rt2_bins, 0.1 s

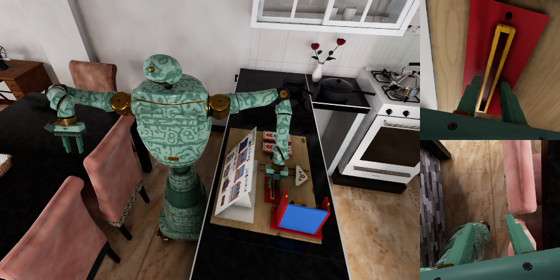R 310 -381 365, 33 0 -94, 0 -100 0, 46. L 217 545 41, 25 -4 -97, 13 99 -1, 29. Base. Camera 980 252 1071, -73 -5 -68, -6 100 -1

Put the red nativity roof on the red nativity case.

0 128 128 128 128 128 128 149 128 128 128 128 128 128 234 128 128 128
